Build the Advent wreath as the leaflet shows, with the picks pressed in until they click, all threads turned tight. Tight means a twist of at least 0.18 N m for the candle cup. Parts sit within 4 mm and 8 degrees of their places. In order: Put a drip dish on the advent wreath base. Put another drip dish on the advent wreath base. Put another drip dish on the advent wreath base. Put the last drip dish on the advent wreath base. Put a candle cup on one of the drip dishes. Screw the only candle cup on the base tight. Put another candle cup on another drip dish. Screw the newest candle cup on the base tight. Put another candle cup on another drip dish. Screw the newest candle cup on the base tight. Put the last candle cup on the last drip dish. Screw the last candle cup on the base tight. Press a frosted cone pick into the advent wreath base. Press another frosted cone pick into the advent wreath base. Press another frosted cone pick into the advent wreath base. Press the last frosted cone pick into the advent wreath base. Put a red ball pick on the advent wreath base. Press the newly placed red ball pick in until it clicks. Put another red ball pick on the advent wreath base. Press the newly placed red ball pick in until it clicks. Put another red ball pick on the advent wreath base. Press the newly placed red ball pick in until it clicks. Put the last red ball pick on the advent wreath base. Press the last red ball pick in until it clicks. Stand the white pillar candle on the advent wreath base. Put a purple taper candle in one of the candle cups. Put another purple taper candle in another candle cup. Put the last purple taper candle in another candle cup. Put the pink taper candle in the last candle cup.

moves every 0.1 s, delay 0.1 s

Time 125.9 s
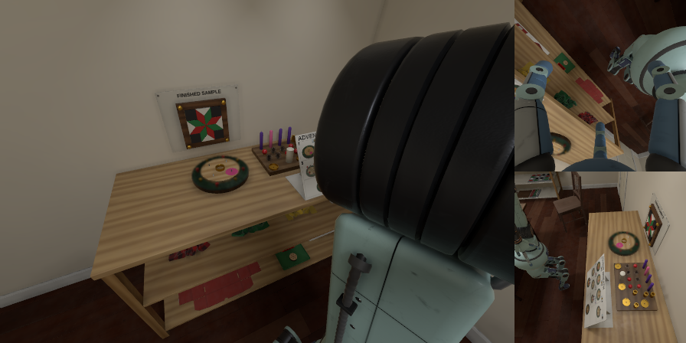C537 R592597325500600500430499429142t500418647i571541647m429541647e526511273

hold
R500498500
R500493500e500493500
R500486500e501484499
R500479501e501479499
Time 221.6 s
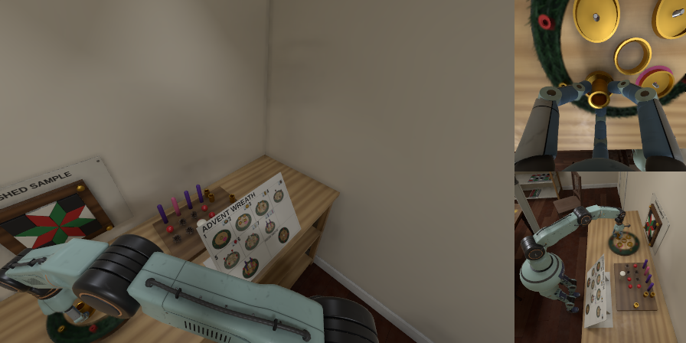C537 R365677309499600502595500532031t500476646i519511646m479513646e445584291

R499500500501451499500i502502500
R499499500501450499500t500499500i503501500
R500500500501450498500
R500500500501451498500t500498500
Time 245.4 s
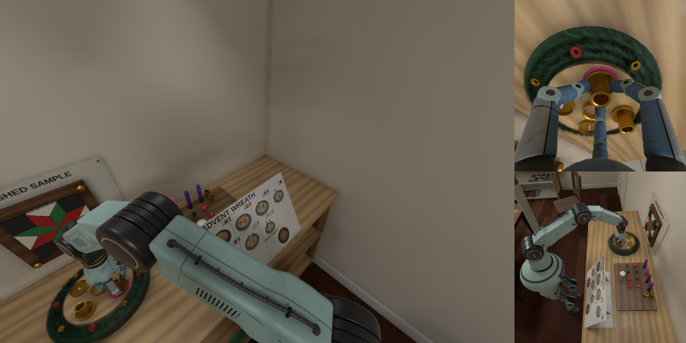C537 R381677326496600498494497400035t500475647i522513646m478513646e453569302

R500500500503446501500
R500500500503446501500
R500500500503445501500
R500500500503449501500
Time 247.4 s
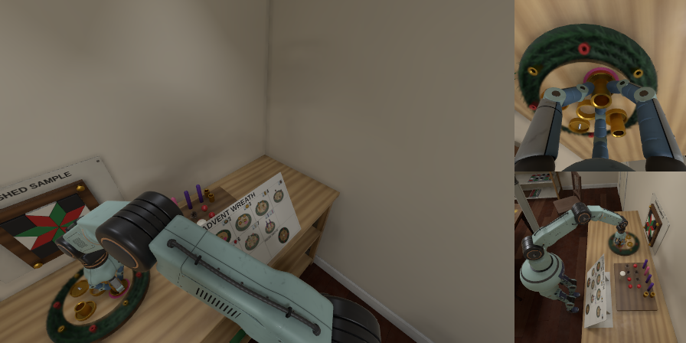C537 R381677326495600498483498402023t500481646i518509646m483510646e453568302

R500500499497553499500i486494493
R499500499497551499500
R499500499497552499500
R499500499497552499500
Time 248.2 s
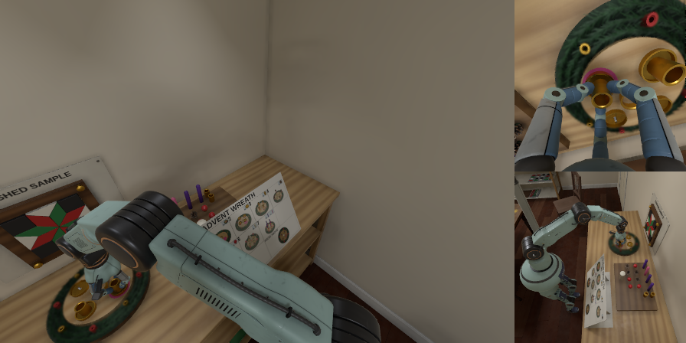C537 R381677326496600498404497527023t500481646i518509646m484510646e453569302

R498500500497551500500
R498500500497552500500i485495493m510493495
R498500501497553500500
R498500501498553500500
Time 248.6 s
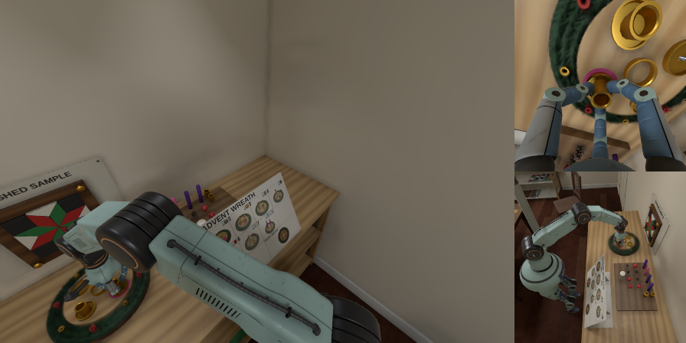C537 R381677326496600498443500582023t500481646i518509646m483510646e453569302

R499500501498552500500
R499500501497552500500
R499500501497552499500
R499500501497552499500
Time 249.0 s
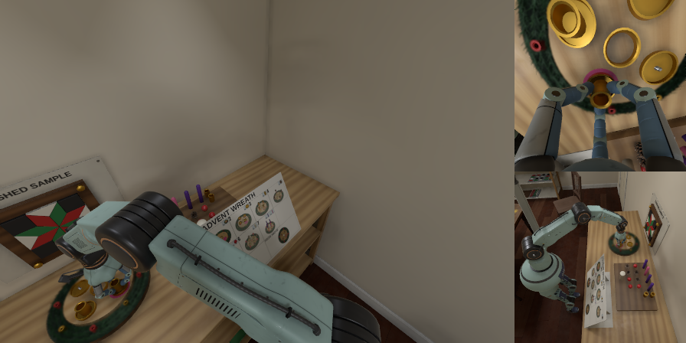C537 R381677326496600498516503599023t500481646i518509646m483509645e453568302

R499500501498553500500
R500500501498553500500
R500500501497552499500
R500500501497552499500
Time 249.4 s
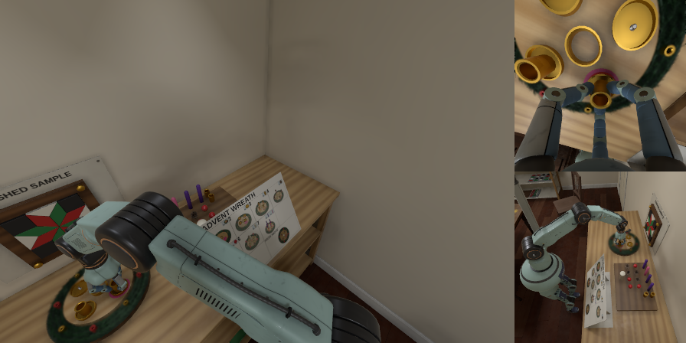C537 R381677326496600498581505558023t500481647i517509646m483509645e453569302

R500500501498552499500m511495495
R500500501498549499500
R500500501498530500500
R500500500499511500500
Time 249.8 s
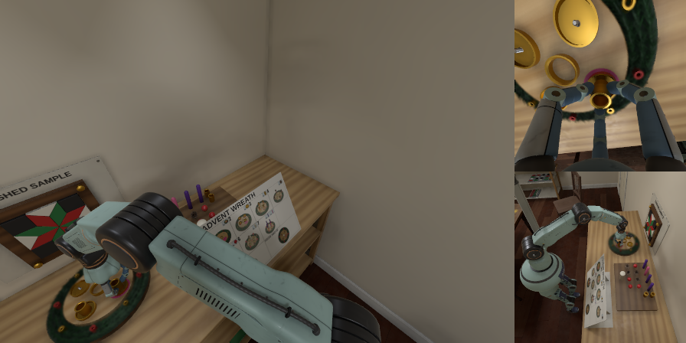C537 R381677326496600498599504488023t500481646i517509646m482510646e453569302

R501500500500502500500
hold
hold
R500500500501498500500t500508496i490495496m509496497
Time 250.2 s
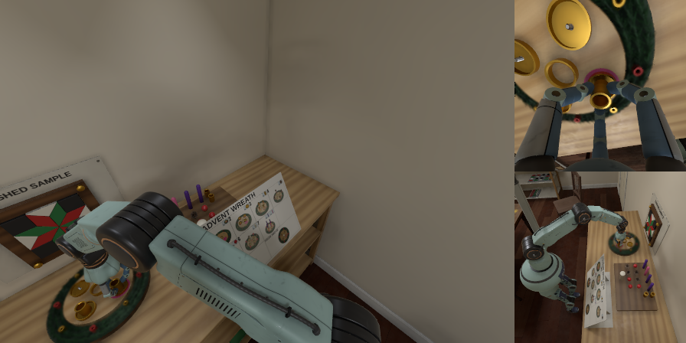C537 R381677326496600498599504486023t500481646i517509646m482509646e453569302

R500500500501495500500t500503499i497498499m503499499
R501500500500490500500t500499500i501500500m499501500
R501500500500483501500t500497500i503501500m497502500
R500500500502468501500t500496500i504502500m497503500
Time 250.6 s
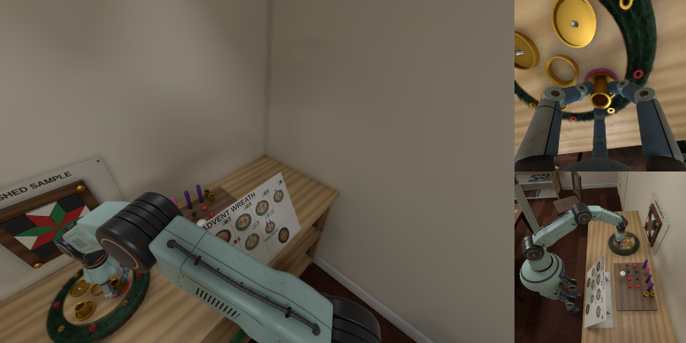C537 R381677326496600498600504497026t500479647i518510646m481509646e453569302

R500500500503454501500
R500500500503447501500t500498500i501501500
R500500500503446501500t500498500i501501500
R500500500503446501500
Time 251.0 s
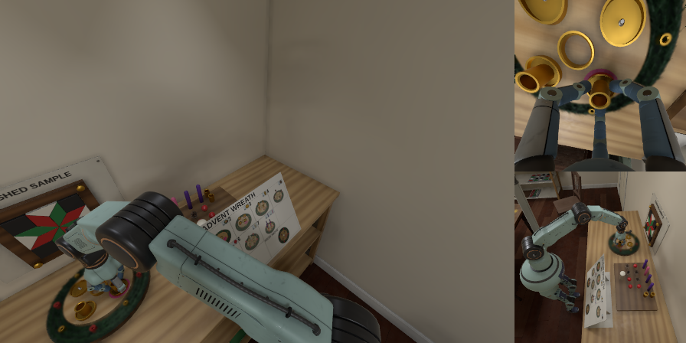C537 R381677326495600498579505561032t500476647i521512646m478512646e453569302

R500500500502445501500
R500500500502446501500
R500500500503446501500m500501501
R500500500503445501500
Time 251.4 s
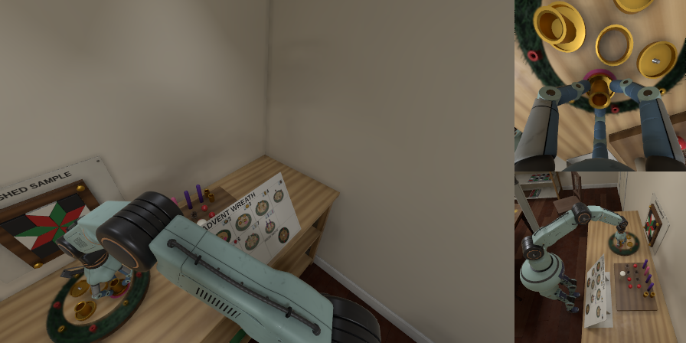C537 R381677326495600498510503599034t500475647i522512646m478512646e453569302

R500500500503446501500
R500500500503446501500
R500500500503445501500
R500500500503446501500
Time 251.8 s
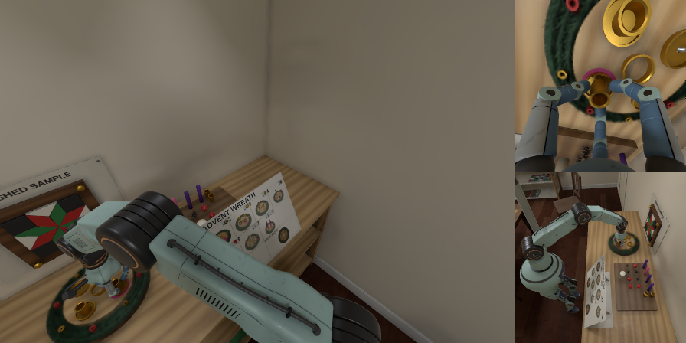C537 R381677326495600498427498568034t500475647i522512646m478513647e453568302

R500500500503446501500
R500500500503445501500
R500500500503446501500
R500500500503446501500
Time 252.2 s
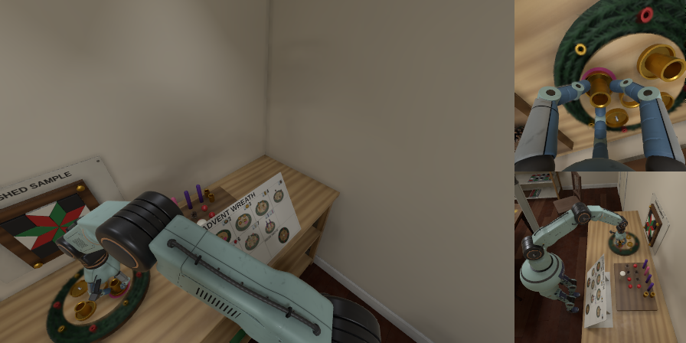C537 R381677326495600498400495493034t500475647i522512646m478513647e454568302

R500500500503446500500
R500500500503446500500
R500500500503446501500
R500500500503446501500
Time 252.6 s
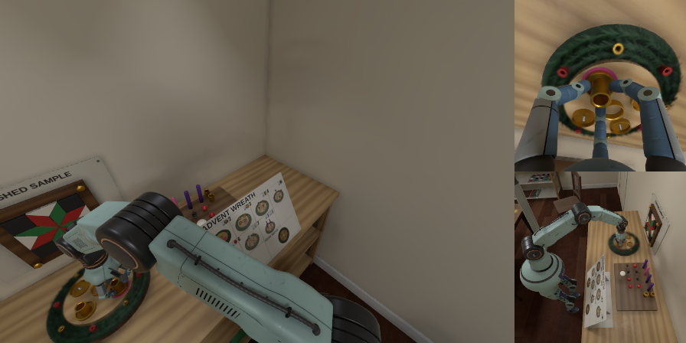C537 R381677326496600498429496430034t500475647i522512646m478513647e453569302

R500500500503445501500
R500500500503446501500
R500500500503446501500
R500500500503446501500
